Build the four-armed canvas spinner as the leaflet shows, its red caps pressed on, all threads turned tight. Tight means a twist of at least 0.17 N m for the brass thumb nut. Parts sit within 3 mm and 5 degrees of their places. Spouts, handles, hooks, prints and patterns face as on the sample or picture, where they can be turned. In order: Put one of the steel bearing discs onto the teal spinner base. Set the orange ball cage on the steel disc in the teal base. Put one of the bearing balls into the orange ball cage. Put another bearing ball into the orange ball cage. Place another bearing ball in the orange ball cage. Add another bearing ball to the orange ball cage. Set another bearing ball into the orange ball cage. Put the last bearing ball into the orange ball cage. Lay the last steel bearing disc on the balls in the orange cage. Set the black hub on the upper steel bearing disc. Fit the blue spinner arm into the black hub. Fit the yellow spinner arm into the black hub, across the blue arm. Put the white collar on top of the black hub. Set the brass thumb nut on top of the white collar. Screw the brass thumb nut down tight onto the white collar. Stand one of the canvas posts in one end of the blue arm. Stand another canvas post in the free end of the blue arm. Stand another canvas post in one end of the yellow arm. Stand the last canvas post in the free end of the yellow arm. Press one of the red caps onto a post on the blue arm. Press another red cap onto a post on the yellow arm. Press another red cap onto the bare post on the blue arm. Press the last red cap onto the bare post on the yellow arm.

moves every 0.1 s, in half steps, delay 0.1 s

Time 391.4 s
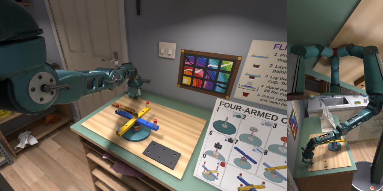C530 R484633474500600500451500413009t500487637i511506637m489506637e459564396

R502496501t500508495i490494492m511494492
R502490501t500509494i489493491m511493491e501486503
R500480500e499476502
R500470500t500510493i488493490m512492490e500468500
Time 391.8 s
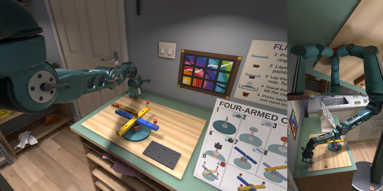C530 R484632474500600500451500413009t500487637i511506637m489506637e459563396

R500460500e500464500
R500452500e499464497
R500448500e499466497
R499454497e499464497
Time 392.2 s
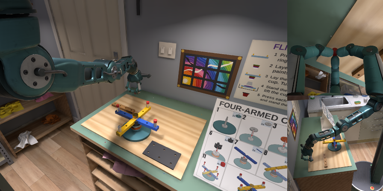C530 R484622474500600500451500413009t500487637i511506637m489506637e459556396

R499456497e500460500
R501454498e500456500
R500452500e500454500
R500456500e499452502
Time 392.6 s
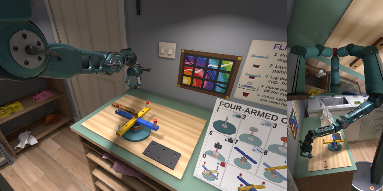C530 R484613474500600500451500413009t500487637i511506637m489506637e459547395

R500456500e499454502
R500454500e500456500
R500456500e500456500
R500456500e500456500
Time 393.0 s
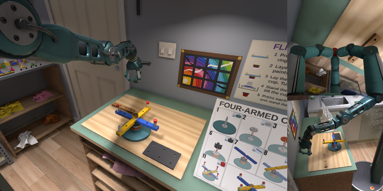C530 R484604474500600500451500413009t500487637i511506637m489506637e459537396

R501456498e500458500
R500456500i488492490m513492490e500454500
R500458500e500454500
R500456500e500456500
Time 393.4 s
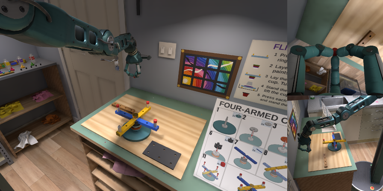C530 R484594474500600500451500413009t500487637i511506637m489506637e459528396

R501458498e500456500
R501456498e500454500
R500454500e500454500
R500458500e499452502
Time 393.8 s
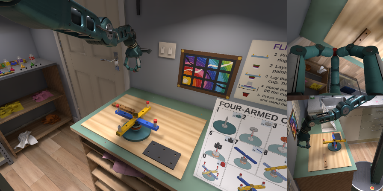C530 R484583474500600500451500413009t500487637i511506637m489506637e459518396

R500468500e501446504
R500478500e501460504
R500488500e499484502
hold
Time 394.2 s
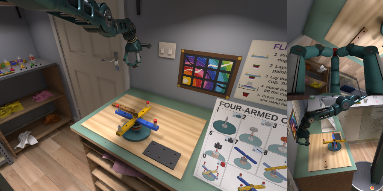C530 R484577474500600500451500413009t500487637i511506637m489506637e459508396

Ri488492490m512491490
Rt500510492i488492489m512491490
Ri488492489m512491490
Ri488492490m512491490
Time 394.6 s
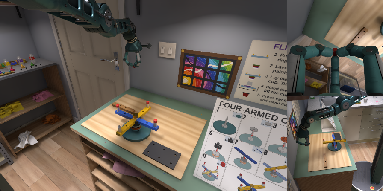C530 R484577474500600500451500413009t500487637i511506637m489506637e459508396

R499500491500502500500i488492490m512491490
R497504478500508500500i488492490m512491490
R494510456500514500500i488492490m512491490
R491512438500522500500t500511492i487491489m513491489
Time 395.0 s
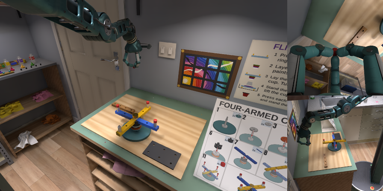C530 R484578471500600500447500415009t500487637i511506637m489506637e458514393

R491518421498528499500t500513490i485490486m515490486
R488520410498534499500t500514489i483489485m517489485
R488522403500536500500i483489485m517489485
R487524399500536500500i483489485m517489485
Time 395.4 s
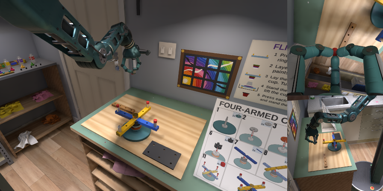C530 R482582453500600500430500429009t500487637i511506637m489506637e454535380

R487524399498538499500i483489485m517489485
R487524401498538499500i483489484m517489485
R487524401498538499500i483489484m517489485
R487526399497538501500i483489484m517489485
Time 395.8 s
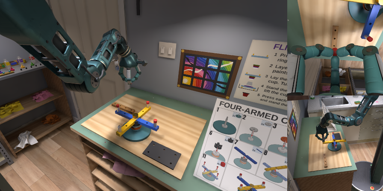C530 R480587432500600501413501451009t500487637i511506637m489506637e449549364

R489524399497536501500i483489485m517489485
R489524399498536499500i483489485m517489485
R487526399498538499500i483489484m517488485
R487526401498538499500i483489484m516488485
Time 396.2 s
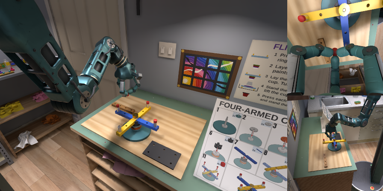C530 R477592410500600501403500476009t500487637i511506637m489506637e445558347

R487524399498538499500i483489485m516488485
R489524399499536502500i483489485m516488485
R489524401499534502500i483489485m516488485
R489524406498534499500t500511491i487490488m513490489
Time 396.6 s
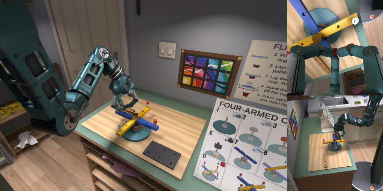C530 R475598388500600501400500504009t500487637i511506637m489506637e441562330

R489520418498530499500t500510492i488491489m512491490
R492514442498522499500i488491489m512491490
R496508467498512499500i488491489m512491490
R499504485i488491489m512491490
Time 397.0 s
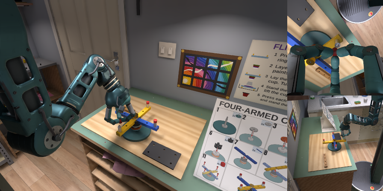C530 R473601372500600500403500523009t500487637i511506637m489506637e437563317

Ri488491489m512491490
R501500503499500502500i488491489m512491490
Ri488491489m512491490
R500500500i488491489m512491490
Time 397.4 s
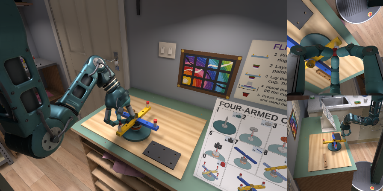C530 R474602371500600500403500525009t500487637i511506637m489506637e437563315

R497500501i488491489m512491490
R492500506i488491489m512491490
R491500508i488491489m512491490
Ri488491489m511491490
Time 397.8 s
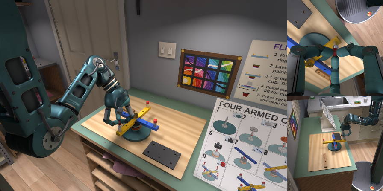C530 R472602372500600500403500524009t500487637i511506637m489506637e437563316

Ri488491489m511491490
Ri488491489m511491490
Ri488491489m511491490
R500502500t500513489i485489485m515488486
R500510500t500515487i482487482m518487483
R498516499i482487482m518487483
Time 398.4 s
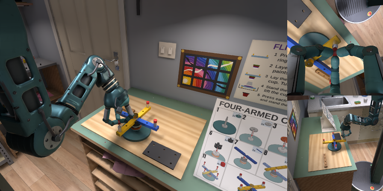C530 R472602372500600500403500524009t500487637i511506637m489506637e437563316

R498518499501500498500i481487482m518487483
R501516498i481487482m518487483
R501514496505500497500i481487482m518487483
R501512496508500496500i481487482m518487483
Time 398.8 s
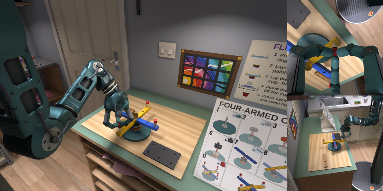C530 R472606372501600500403501524009t500487637i511506637m489506637e437563315

R502510494508500494500i482487482m518487483
R502510494506500494500i482487482m518487483
R501514496i482487482m518487483
R501518498503500499500t500517486i480486480m519486481
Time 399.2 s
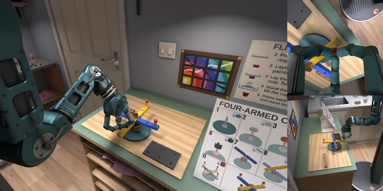C530 R473608371504600506403503525009t500487637i511506637m489506637e435563310

R501522498t500518485i478485478m522485479
R501526498t500520483i476484475m523484476
R500532500i474485473m526485473
R500536500
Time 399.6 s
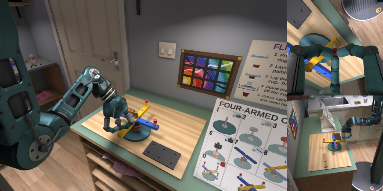C530 R473609371506600508403503525010t500487636i511506637m489506637e435562309

Rt500520484i474485474m526485474
R500530500
R501522498
R501512498
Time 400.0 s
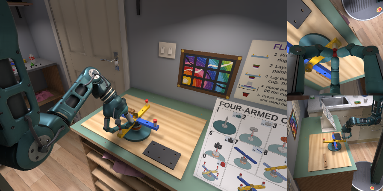C530 R473609371506600508403504525010t500486635i511506636m489507636e435562309

R501500498
R500494500495500503500
R502492501494500504500
R502492501494500504500t500520484i475486474
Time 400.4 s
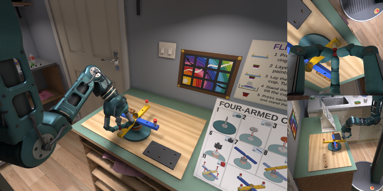C530 R473608371504600505403503524009t500487636i511506637m489506637e435563309

R501492503494500504500t500517487i479488479m522487479
R501494503494500504500t500515489i480489482m520488482
R501494503495500503500
R502494501497500503500t500515488
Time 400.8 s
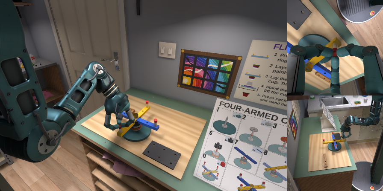C530 R473607371501600501403501524009t500487637i511506637m489506637e436563313

hold
hold
hold
Rt500510493i487493490m513492490
Rt500502499i497499499m503498499
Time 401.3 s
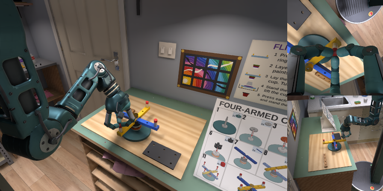C530 R473606371500600500403500524009t500487637i511506637m489506637e436563314

Rt500499500i501500500m499500500
Rt500498500i502501500m499501500
Rt500497500m498501500
Rt500495500i505503500m495503500
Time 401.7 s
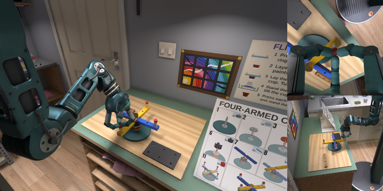C530 R473606371500600500403500524010t500486637i511507637m489507637e436563314

Ri505503499m495503499
hold
hold
hold
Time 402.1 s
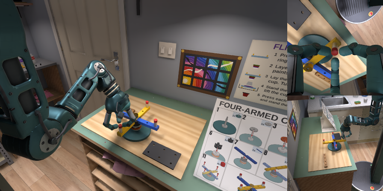C530 R473606371500600500403500524021t500481637i516509637m484509637e436563314

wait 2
R500492500t500496500i503502500m497502500
R500480500t500490500i508505500m492505500
R500466500t500488501i509505500m490505500
R499454502t500492500i507504500
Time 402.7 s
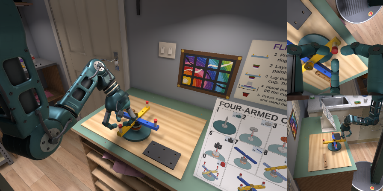C530 R473605371500600500403500524026t500479637i519511636m482511637e437563315

R499446502
R500448500498500499500
R500462500
R500474500
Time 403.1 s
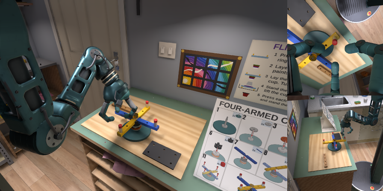C530 R473593371500600500403500524046t500468637i527515636m473515637e438563318

hold
R500496500
hold
hold
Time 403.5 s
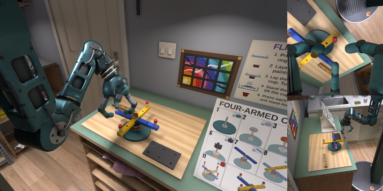C530 R473590371500600500403500524046t500468637i527516637m473516637e438563320

hold
hold
hold
hold
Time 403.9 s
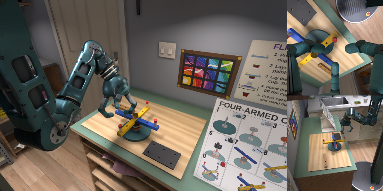C530 R473590371500600500403500524046t500468637i527516637m473516637e438563320

hold
hold
hold
hold
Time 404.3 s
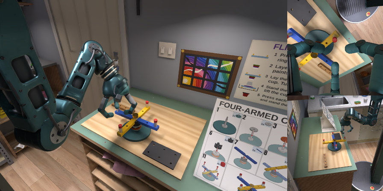C530 R473590371500600500403500524046t500468637i527516637m473516637e438563320

done
